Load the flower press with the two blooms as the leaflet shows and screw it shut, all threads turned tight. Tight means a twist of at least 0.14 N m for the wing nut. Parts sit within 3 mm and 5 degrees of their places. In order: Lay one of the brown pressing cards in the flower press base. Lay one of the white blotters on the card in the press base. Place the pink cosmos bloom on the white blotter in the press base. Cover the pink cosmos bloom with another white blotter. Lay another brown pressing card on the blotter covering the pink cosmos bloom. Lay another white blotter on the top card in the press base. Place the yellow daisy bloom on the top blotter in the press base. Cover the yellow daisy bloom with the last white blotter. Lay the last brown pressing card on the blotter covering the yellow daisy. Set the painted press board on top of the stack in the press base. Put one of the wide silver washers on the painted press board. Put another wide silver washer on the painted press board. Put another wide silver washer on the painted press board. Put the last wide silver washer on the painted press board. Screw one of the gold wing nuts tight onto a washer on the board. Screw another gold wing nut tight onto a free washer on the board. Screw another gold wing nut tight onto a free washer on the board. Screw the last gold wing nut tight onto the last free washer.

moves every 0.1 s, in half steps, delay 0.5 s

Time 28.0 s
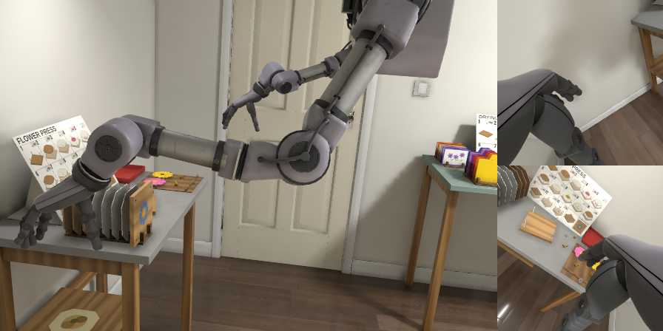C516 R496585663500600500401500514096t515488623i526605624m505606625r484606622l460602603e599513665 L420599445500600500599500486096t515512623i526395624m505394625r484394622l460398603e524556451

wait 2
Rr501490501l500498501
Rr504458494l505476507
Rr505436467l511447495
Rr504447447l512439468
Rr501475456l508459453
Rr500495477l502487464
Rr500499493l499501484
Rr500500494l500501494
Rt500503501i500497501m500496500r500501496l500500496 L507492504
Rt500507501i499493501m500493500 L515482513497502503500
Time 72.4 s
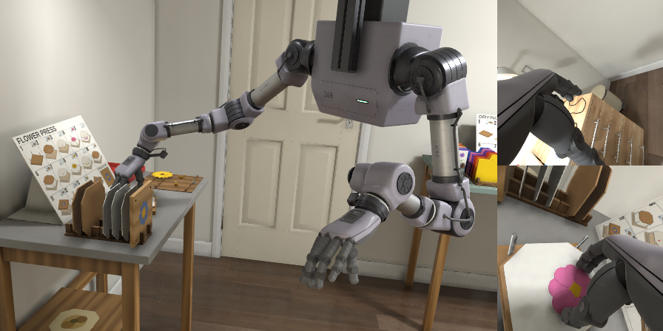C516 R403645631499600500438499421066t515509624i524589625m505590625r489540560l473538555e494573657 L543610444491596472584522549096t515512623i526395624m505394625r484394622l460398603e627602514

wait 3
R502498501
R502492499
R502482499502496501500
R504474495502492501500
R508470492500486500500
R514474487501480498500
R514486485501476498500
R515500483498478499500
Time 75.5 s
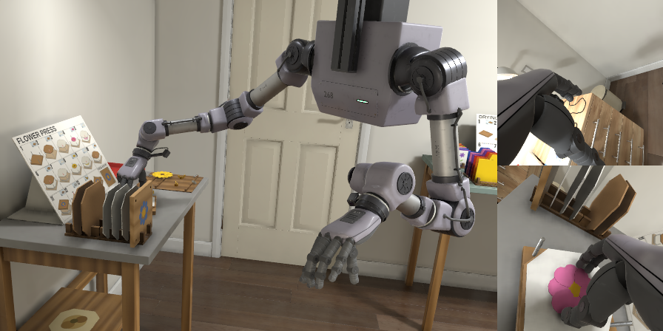C516 R408645627500600500458500409066t515509624i524589626m505591625r488541561l473539555e493572657 L543610444491596472584522549096t515512623i526395624m505394625r484394622l460398603e627602514

R499474487500508500500t500505500i500497500m500496500
R497450472501518498500t500508500i499494500m500493500
R496436447501534498500t500511500i499491500m500490500
R497436422501550498500t500511500i499489500m500489500
R497436399501562498500t500512500i499489500m500489500
R496432389498570499500t500510500i499489500m500489500
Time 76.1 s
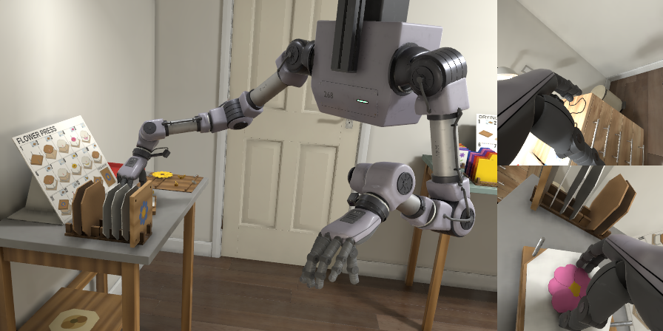C516 R408645627499600500458500409074t515502624i524590626m505591625r489540566l473538560e493572657 L543610444491596472584522549096t515512623i526395624m505394625r484394622l460398603e627602514

R492426381498576499500t500509500i499489500m500489500
R492426381500576500500t500509500i499489500m500489500
R491428383501574498500t500509500i499489500m500488500
R493432386501572498500t500510500i499494500m500495500
R493452398501566496500t500503500i500495500m500495500
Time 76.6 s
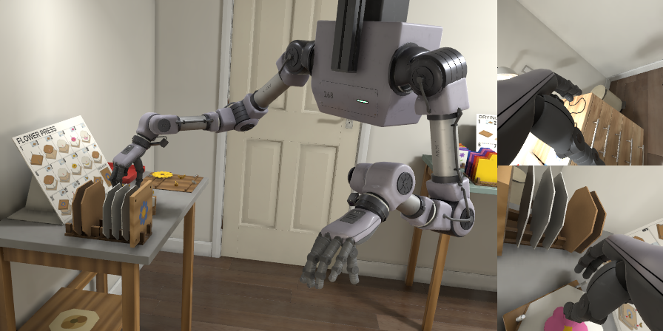C516 R407628609502600501426502433044t515518624i523576626m505576625r489540566l473538560e498574659 L543610445491596472584522549096t515512623i526395624m505394625r484394622l460398603e626602514

R497476416503554497500t500503500
R499504444503534497500i500498499m500499499
R500520469502516499500t501506499i500496499m500497499r500500499l500500499
R501520490502506499500t500502500i500499500m500499500r500500501l500499500
Rt500502499i500499500m500499500r500501500l500500499
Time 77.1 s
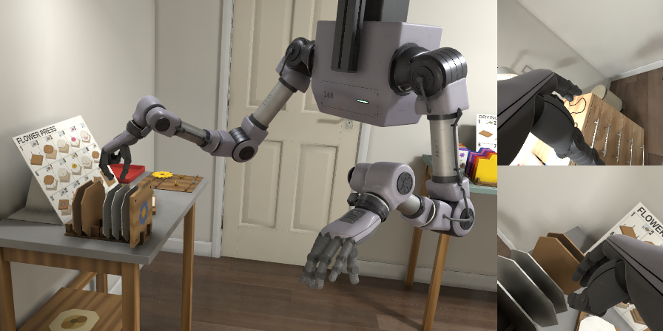C516 R405610580502600498400502491016t515531624i522562626m505562625r489540566l473538560e497591621 L543610444491595472584522549096t515512623i526395624m505394625r484394622l460398603e626602514

R500502500500500500500t499499500i500502500r500500501l500500501
Ri500501500m500501500
R499504502
R502512501500500494500
R504522499499500489500
